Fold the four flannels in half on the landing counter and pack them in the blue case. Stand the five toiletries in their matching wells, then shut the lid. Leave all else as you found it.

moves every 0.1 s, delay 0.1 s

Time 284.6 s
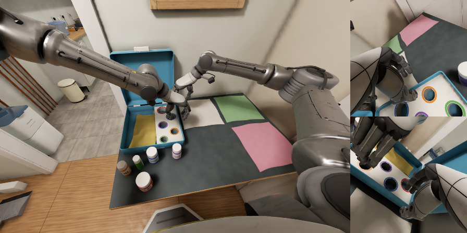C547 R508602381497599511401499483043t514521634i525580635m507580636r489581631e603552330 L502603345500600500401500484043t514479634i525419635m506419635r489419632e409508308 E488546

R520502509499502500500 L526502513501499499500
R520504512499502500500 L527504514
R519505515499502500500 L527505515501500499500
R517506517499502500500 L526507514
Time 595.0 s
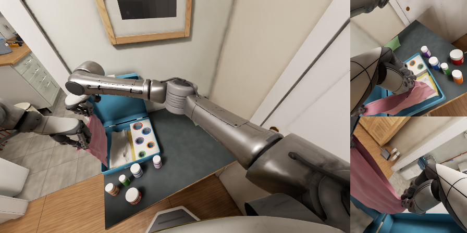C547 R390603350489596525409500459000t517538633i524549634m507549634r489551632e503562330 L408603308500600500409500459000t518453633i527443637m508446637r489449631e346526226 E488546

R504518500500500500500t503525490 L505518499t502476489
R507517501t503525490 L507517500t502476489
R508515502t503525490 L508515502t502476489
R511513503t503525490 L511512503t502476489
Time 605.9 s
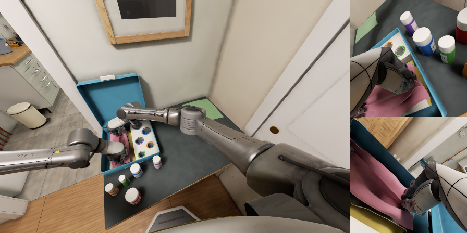C547 R406654357477597510410482460000t516538633i524549634m507549634r489551632e517590328 L424654315484598493410482460000t518453633i527443637m508446637r489449631e349559260 E488546

R499499498499500501500t503525490 L499499498500500501500t502476489
R498498497t503525490 L498500497t502476489
R497499496t503525490 L497500497499500501500t502476489
R497499496500500501500t503525490 L496500497499500502500t502476489
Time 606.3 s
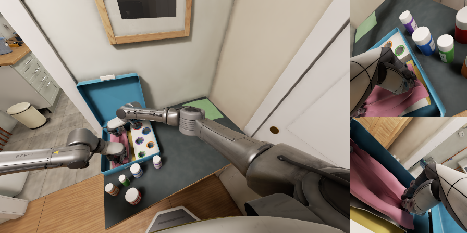C547 R405654357476597509410481460000t516538633i524549634m507549634r489551632e515590327 L423654314483598493410482460000t518453633i527443637m508446637r489449631e349559259 E488546

R497499497499500501500t503525490 L496500497t502476489
R498499497499500501500t503525490 L497500497t502477489
R498499497500500501500t503525490 L498499497499500501500t502477489
R499499498500500501500t503525490 L499499498t502476489
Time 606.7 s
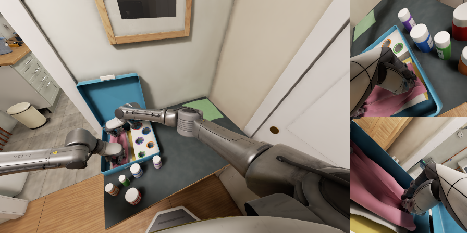C547 R403654356475597507410480460000t516538633i524549634m507549634r489551632e513590326 L421655313482598492410480461000t518453633i527443637m508446637r489449631e349558258 E488546

Rt503525490 Lt502476489
Rt503525490 Lt502477489
Rt503525490 Lt502477489
R502498498t503525490 Lt502477489
Rt503525490 Lt502476489
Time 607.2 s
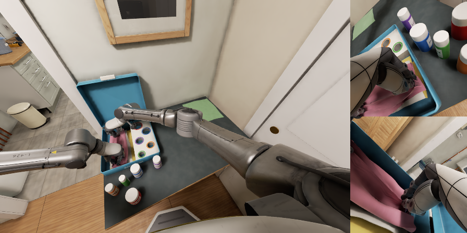C547 R402655356474596507411479460000t516538633i524549634m507549634r489551632e513590326 L420655313481598491410479461000t518453633i527443637m508446637r489449631e349558258 E488546

Rt503525490 Lt502477489
R503497499t503525490 L502498499t502477489
R504495500t503525490 L504496500501500499500t502477489
R506493500501500499500t503525490 L506493501t502477489
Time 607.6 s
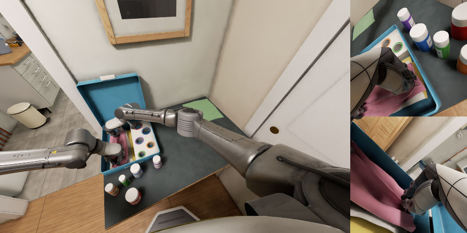C547 R403654356475596507411479460000t516538633i524549634m507549634r489551632e513590326 L420654313481598491410479461000t518453633i527443637m508446637r489449631e349558258 E488546

R507491501502500498500t503525490 L507492501501500498500t502477489
R509490502501500497500t503525490 L509490502501499497500t502476489
R510489502501500497500t503525490e504489507 L510489503502499497500t502476489
R511488503502500497500t503525490 L511490503502500497500t502476489
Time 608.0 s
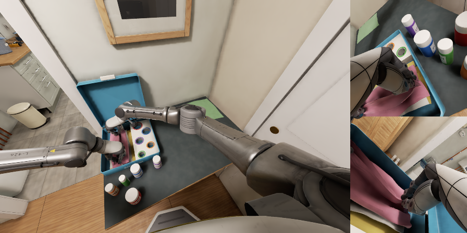C547 R406651357478597509410483460000t516538633i524549634m507549634r489551632e516588328 L423651314485599493410483460000t518453633i527443637m508446637r489449631e349557258 E488546

R512489503502500497500t503525490 L511490503501500497500t502476489
R512490504501500497500t503525490 L512490503501500497500t502476489
R512489503501500497500t503525490 L512490504502500497500t502476489
R512490504502500497500t503525490 L512490504502500497500t502476489
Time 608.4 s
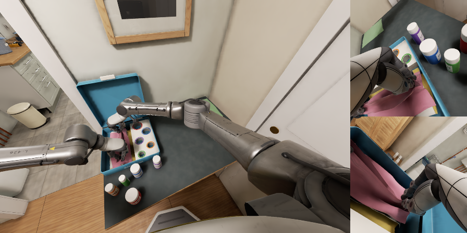C547 R410646359483598511409488460000t516538633i524549634m507549634r489551632e520584332 L428647316490599495409489460000t518453633i527443637m508446637r489449631e349556259 E488546

R513491504502500497500t503525490 L513491504502500497500t502476489
R514493504501500496500t503525490 L514494504502500496500t502476489
R514495504501500496500t503525490 L514496505501500497500t502476489e503502508
R515496505501500497500t503525490 L514497506501500497500t502476489e505502511
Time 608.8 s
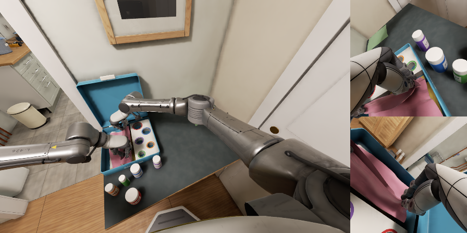C547 R416644361488598514409494460000t516538633i524549634m507549634r489551632e524581335 L433644319495600498409494460000t518453633i527443637m508446637r489449631e349557260 E488546

R517497507501500498500t503525490 L517497506501500497500t502476489
R515498505501500498500t503525490 L515498504502500497500t502476489
R511499503501500497500t503525490 L510499503t502476489
R502501499t503525490 L502502499t502476489
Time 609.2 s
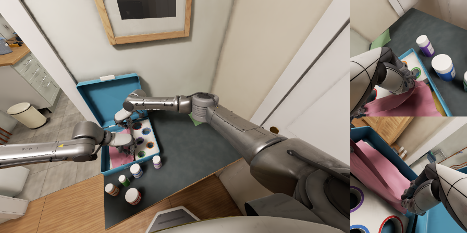C547 R422643364492598515408498460000t516538633i524549634m507549634r489551632e528579336 L439643321499600500409499460000t518453633i527443637m508446637r489449631e351560264 E488546

R493504495500500501500t503525490 L494505495t502476489
R488504493500500502500t503525490 L489505493499499501500t502476489
R488503493499500502500t503525490 L488503493499499502500t502476489
R489503493499500503500t503525490 L488503493499500503500t502476489
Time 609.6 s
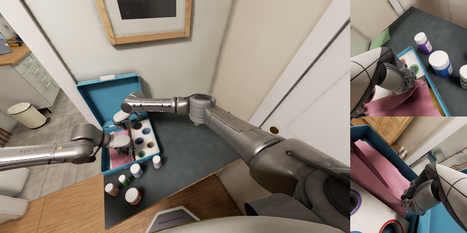C547 R418645362491598515409498460000t517538633i524549634m507549634r489551632e526580335 L436645320498600499409498459000t518453633i527443637m508446637r489449631e350560262 E488546

R490503493499500503500t503525490 L489503493499500503500t502476489
R490504493500500503500t503525490 L490504494499500503500t502476489
R490505494500500502500t503525490 L490506494499500503500t502476489
R490507494499500502500t503525490 L490507494499500502500t502476489
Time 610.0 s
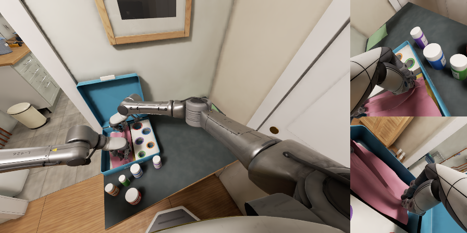C547 R413647360487598514409494460000t516538633i524549634m507549634r489551632e522583333 L431647317494600498409494459000t518453633i527443637m508446637r489449631e349558259 E488546

R490507494499500502500t503525490 L490508494499500502500t502476489
R492508494500500502500t503525490 L491509495499500502500t502476489
R493508494500500503500t503525490 L493509495499500502500t502476489
R494509496t503525490 L494509495499500502500t502476489
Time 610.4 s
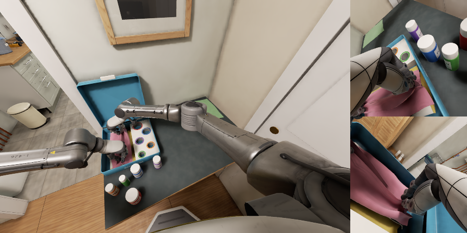C547 R408651358485598512409491460000t516538633i524549634m507549634r489551632e517585330 L426651315492600496409491459000t518453633i527443637m508446637r489449631e348558257 E488546

R495508496499500502500t503525490 L495508496499500502500t502476489
R497506497t503525490 L496507497500500502500t502476489
R498504497500500501500t503525490 L498505498t502476489
Rt503525490 L500502498500500501500t502476489
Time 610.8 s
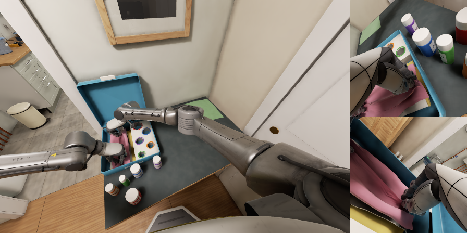C547 R406655357482598511409488460000t516538633i524549634m507549634r489551632e514588327 L423655314489599496409488460000t518453633i527443637m508446637r489449631e348560257 E488546

Rt503525490 Lt502476489
R502499499t503525490 Lt502476489
Rt503525490 Lt502476489
Rt503525490 Lt502476489
Rt503525490 Lt502477489
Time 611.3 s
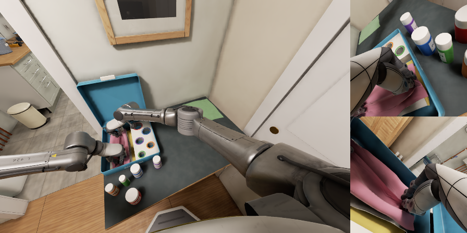C547 R405656356482598511409488460000t516538633i524549634m507549634r489551632e513589327 L423656314489599496409488460000t518453633i527443637m508446637r489449631e348560257 E488546

R501497499t502520492i498492496m499499498r500504500 L501497499t501483493i495515494m498507495r500496500
R501495499t500506498i500508501m500512501r500513501e496495501 L501496499t499500498i498500498m499494498r500491500
R500495498t499493501i501519503m500520502r500517501 L500496499t497515501i498491498m499486498r500481500
R499496498t498489501i500521501m499516500r500518500 L498497498t497519502i499485499m500485498r500486500
R499498497i500516500m499513501r500510499 L498498497t497517502i499485499m500487500r500489500
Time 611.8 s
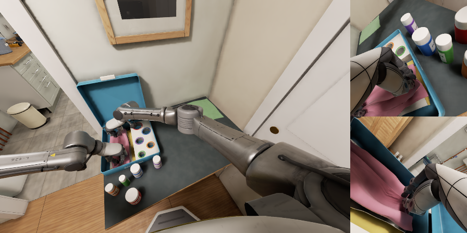C547 R405654357482598511409488460003t517539633i525558635m507560635r489563632e513587328 L423654314489599496409488460001t518457632i525440636m507439635r488439631e348559256 E488546

R499498497i499507499m500507500 L498499497t499507501i500493500m500494500r500495500
R499498497 L498499497t500501500
R498499497m500501500 L498499498
R498499497 L499499498r500499500
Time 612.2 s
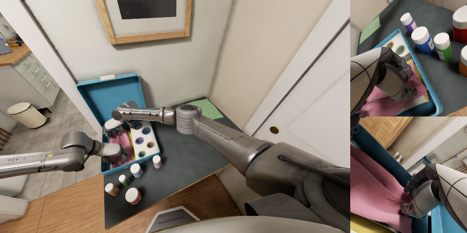C547 R404654356482598511409488460028t515528634i524573635m507573635r489573631e512587327 L421654313489599496409488460029t515472634i525427635m506427635r488427631e347558255 E488546

R498498497t500501500 L499499498
R499497497 L499498498
R500497497 L499497498
R501495498 L500495498
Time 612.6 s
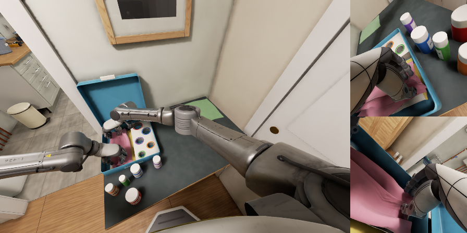C547 R402654355482598511409488460028t515529634i524573635m506573635r489573631e511587326 L420654313489599496409488460028t515471634i525427635m506427635r488427631e347557254 E488546

R501492498 L501494499
R502488499 L501490499
R502485499 L501485499
R502481498 L502481499
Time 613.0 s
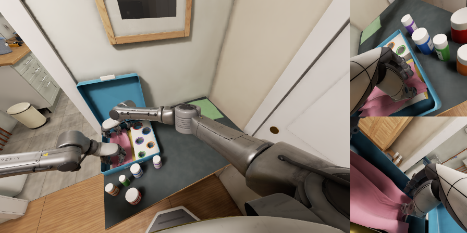C547 R402651355482598511409488460028t515529634i524573635m506573635r489573631e511585327 L420651312489599496409488460028t515471634i525427635m506427635r488427631e347555253 E488546

R501477498 L502478499
R502478499 L501478499
R502480499 L501481499
R501486499 L501488499
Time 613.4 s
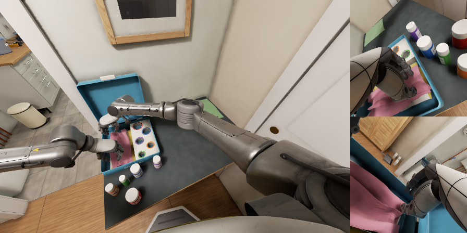C547 R402643355482598511409488460028t515529634i524573635m506573635r489573631e513582330 L420643312489599496409488460028t515471634i525427635m506427635r488427631e346549252 E488546

L502495499
Le501496504
hold
hold
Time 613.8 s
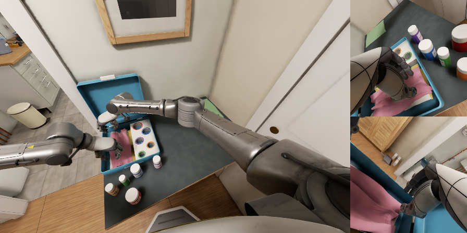C547 R402639355482598511409488460028t515529634i524573635m506573635r489573631e514580331 L420640312489599496409488460028t515471634i525427635m506427635r488427631e346547251 E488546

R503501500501500500500i500499500m500499500r500499500
R503503501503500499500t501503500i500496500m500495500r500495500
R503505503504500498500t501504500i500495500e495497498
R503507504506500498500e495497499
